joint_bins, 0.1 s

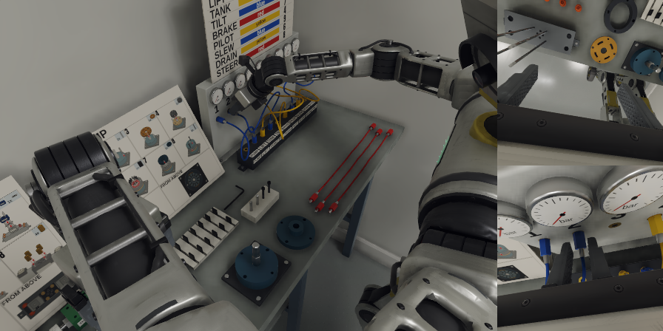R joints 79 33 -82 75 50 -61 -128, 671 -193 174, 65 -2 -76, -4 -100 -1, 22. L joints -16 118 21 100 117 -89 19, 387 406 317, 0 0 -100, 0 -100 0, 110. Torso joints 436. Base. Camera 117 502 735, 45 -60 -67, -82 -57 -4

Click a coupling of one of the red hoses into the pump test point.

132 136 135 143 138 115 140 69 128 128 128 128 128 128 128 255 128 128 128 128
